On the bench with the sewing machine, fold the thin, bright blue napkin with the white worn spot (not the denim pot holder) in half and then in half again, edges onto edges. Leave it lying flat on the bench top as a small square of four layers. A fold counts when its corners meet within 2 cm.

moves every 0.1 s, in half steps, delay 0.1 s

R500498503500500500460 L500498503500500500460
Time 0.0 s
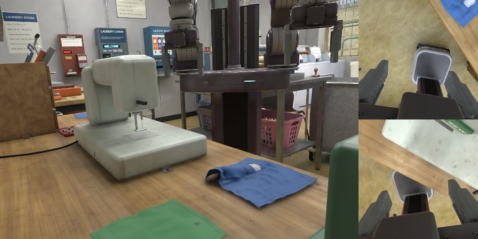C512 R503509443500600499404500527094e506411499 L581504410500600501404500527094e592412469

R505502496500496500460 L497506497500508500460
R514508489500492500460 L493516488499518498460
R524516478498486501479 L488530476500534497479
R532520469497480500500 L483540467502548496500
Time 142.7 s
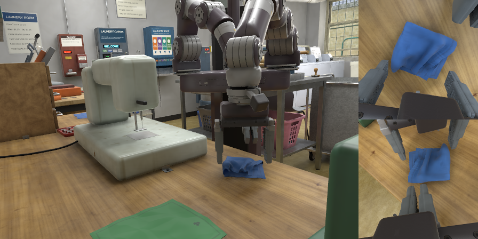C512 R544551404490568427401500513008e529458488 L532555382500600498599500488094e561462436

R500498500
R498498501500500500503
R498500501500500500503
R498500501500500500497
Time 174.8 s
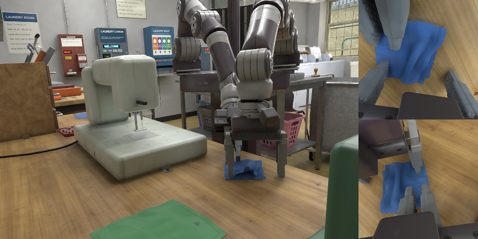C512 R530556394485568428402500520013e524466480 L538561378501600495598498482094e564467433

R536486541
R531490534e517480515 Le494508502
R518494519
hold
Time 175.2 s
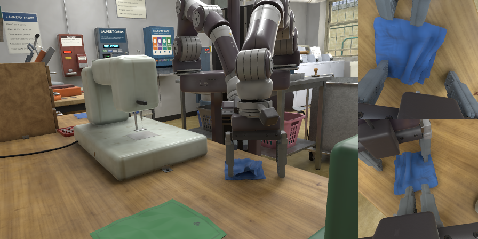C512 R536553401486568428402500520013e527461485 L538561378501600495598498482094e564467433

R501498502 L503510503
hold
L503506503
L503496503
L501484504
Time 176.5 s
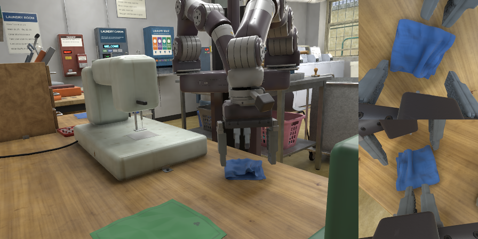C512 R537553402486568429402500520013e527460485 L534555380501600496600499494094e562463435

L501498502500500500460
L501500502500500500460
L501500502500500500460
L500498503500500500476
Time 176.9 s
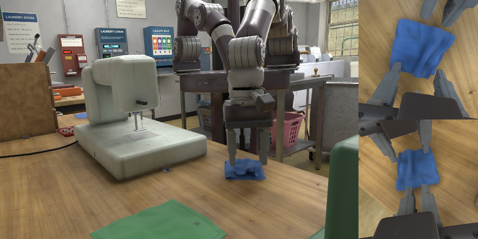C512 R537552402486568429402500520013e527460485 L534555380501600496600499494045e562463435

hold
hold
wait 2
L498500501500506500500
L495506504501512502500
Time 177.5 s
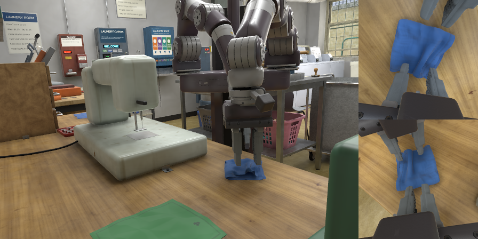C512 R537553402486568429402500520013e527460485 L534555380501600496600499494031e562463435

L494512505503514503500
L497516503
L500518503
L500518503
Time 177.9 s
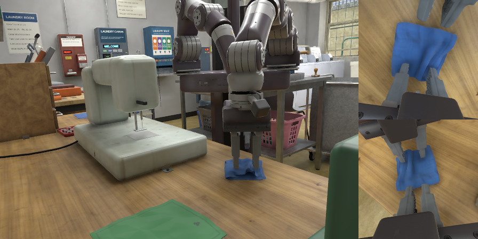C512 R537553402486568429402500520013e527460485 L533557380500600498599500486031e562465435

L500512503
L501506502
hold
hold
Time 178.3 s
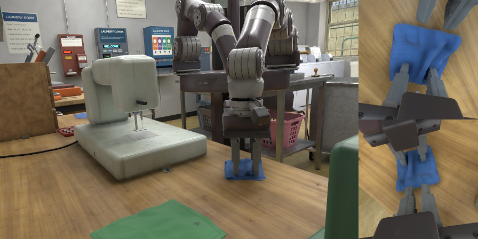C512 R537553402486568429402500520013e527460485 L533560380500600498599500486031e562467434

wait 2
L500502503
L500506503
L500508503
L501506502
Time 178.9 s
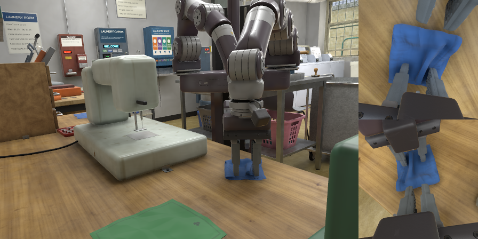C512 R537553402486568429402500520013e527460485 L533561380500600497599500486031e562468434

hold
hold
L500506503500500497500
L500506503501500494500
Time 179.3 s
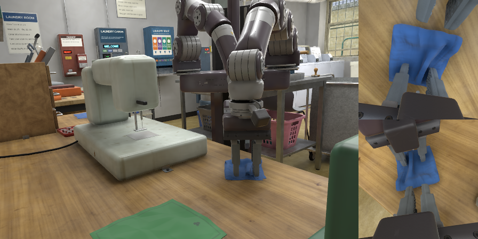C512 R537553402486568428402500520013e527460485 L533561380500600497599500486031e562468434

L500504503501500494500
hold
L501506502499500498500
hold
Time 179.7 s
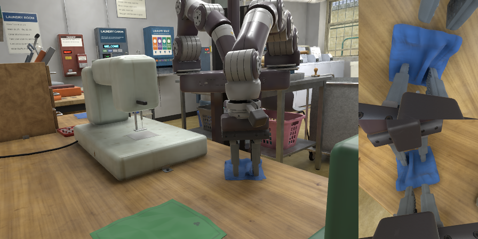C512 R537553402486568428402500520013e527460485 L533561380503600498599497486031e561470434

hold
hold
L500506503500500500500
L501506502501500502500
hold
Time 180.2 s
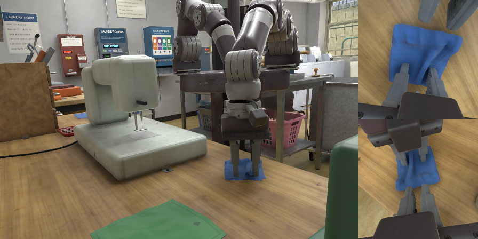C512 R537552402486568428402500520013e527460485 L533561380502600497599497486031e561469434

hold
L500504503
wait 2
L503504503500500500515
L507504502
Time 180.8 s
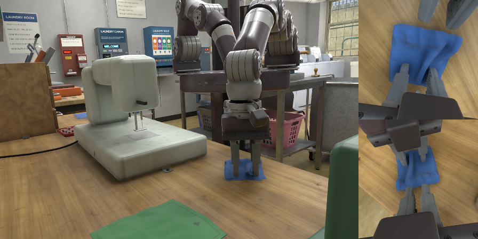C512 R537552402486568428402500520013e527460485 L533561380502600497599498486031e561469434

L511504501
L511504501
hold
L505506503
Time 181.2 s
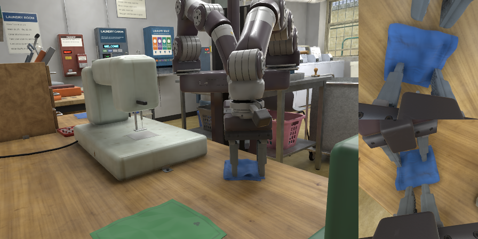C512 R537552402486568428402500520013e527460485 L534561380501600497599498486046e562468434

hold
hold
hold
L503496503
L503486503
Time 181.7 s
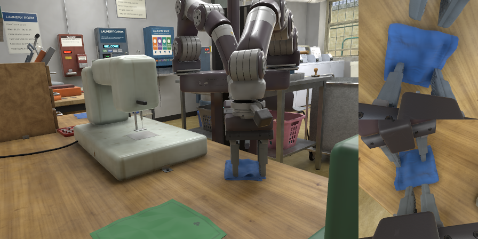C512 R537552402486568428402500520013e527460485 L535561380501600497599499486046e562468434

L503476503
L501470504
L500478503
hold
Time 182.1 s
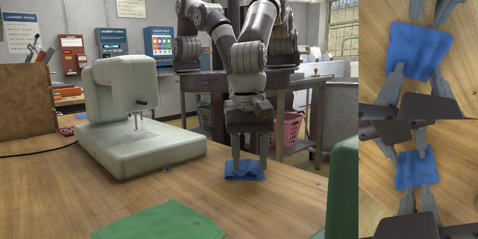C512 R537552402486568428402500520013e527460485 L535557380502600497599498486046e562465435

hold
hold
hold
L495488504498492501540
L494476505498484501540
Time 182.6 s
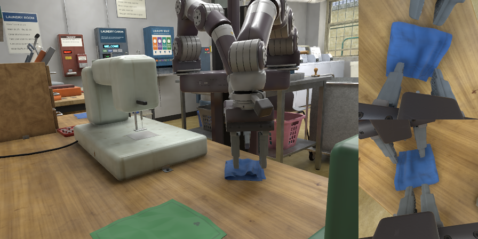C512 R537553402486568429402500520013e527460485 L535556380502600498599498487046e562464435

L492472506497482503540
L494478505497486503512
L495486504498492501500
L500494503
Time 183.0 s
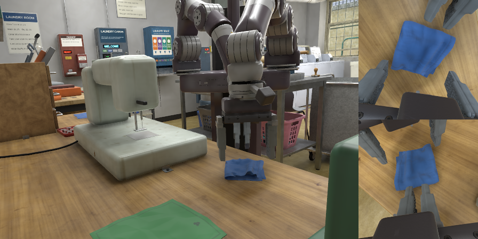C512 R537552402486568428402500520013e527460485 L533552380500600496600500498094e562460436

hold
hold
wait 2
L505500496497488500460
L509504492496476498460
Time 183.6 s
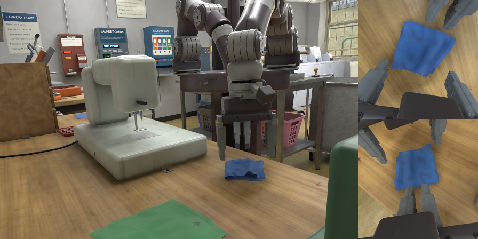C512 R537553402486568429402500520013e527460485 L533552380501600496600499499094e562460436

L512508490493468498460
L512510490493468498471
L512508490493468498500
L514508489493466498500
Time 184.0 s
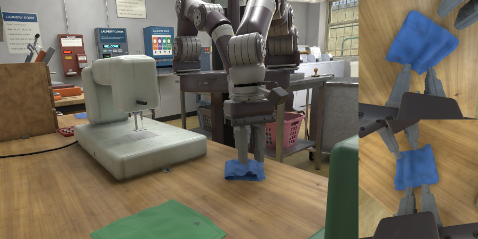C512 R537553402486568429402500520013e527460485 L536554378503600492598499521026e562461436

L514508489493466498500
L512508490492468496500
L511508488492468496500
L511508488492468499500
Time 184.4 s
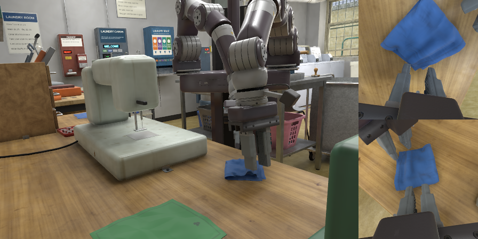C512 R537553402486568429402500520013e527460485 L539556375508599488589498545026e562463435

L511506491493472498500
L509504495496478498500
L504500499496488498500
hold
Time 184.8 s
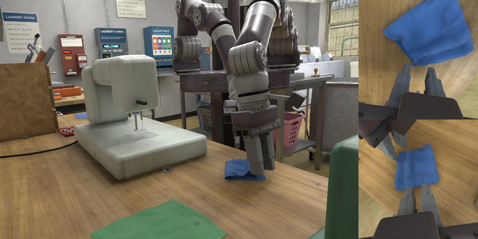C512 R537553402486568429402500520013e527460485 L541557373511598486580500561026e562466435

L500498503
hold
hold
L500504500
L502510499
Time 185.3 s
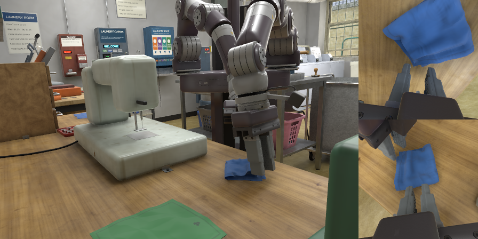C512 R537553402486568429402500520013e527460485 L541557373512598485579500561026e562465435

L503512500
L501510502
L501506502
hold
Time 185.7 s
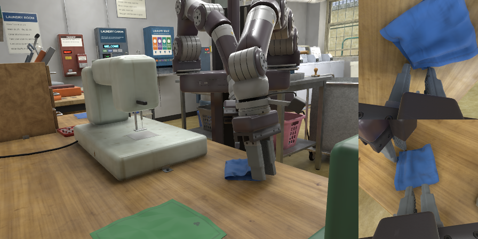C512 R537553402486568429402500520013e527460485 L541560373512598485579500561026e562468434

hold
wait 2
L498502501
L498506501
L500508503
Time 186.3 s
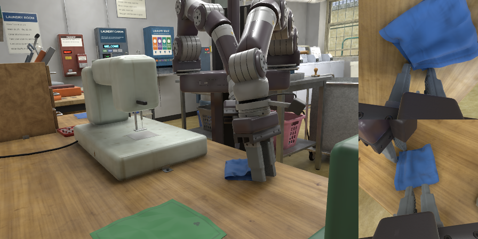C512 R537553402486568429402500520013e527460485 L541561372512598485579500561026e562468434

L501508504
hold
hold
L501510502
hold
